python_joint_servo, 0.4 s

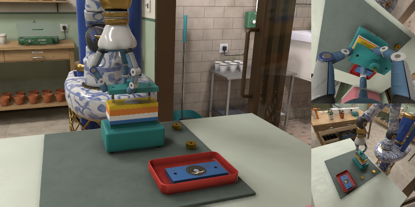R joints 21 12 20 112 -4 57 -89, 454 -17 169, 0 1 -100, 0 100 1, 57, tips 0 -35 146, 31 18 146, -33 19 146. Torso joints 544. Base. Camera 1204 -159 365, -91 29 -30, 30 95 1
arm.servo_j([0.369, 0.213, 0.358, 1.950, -0.074, 0.988, -1.545])
arm.gripper.move(0.057)
arm.move_thumb(0.000, -0.035, 0.146)
arm.move_index(0.031, 0.018, 0.146)
arm.move_middle(-0.033, 0.019, 0.146)
torso.move(0.544)
base.move(0.000, 0.000, 0.000)

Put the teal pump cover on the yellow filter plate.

arm.servo_j([0.368, 0.225, 0.356, 1.969, -0.077, 0.954, -1.543])
arm.gripper.move(0.042)
arm.move_thumb(0.000, -0.024, 0.142)
arm.move_index(0.013, 0.011, 0.141)
arm.move_middle(-0.014, 0.010, 0.140)
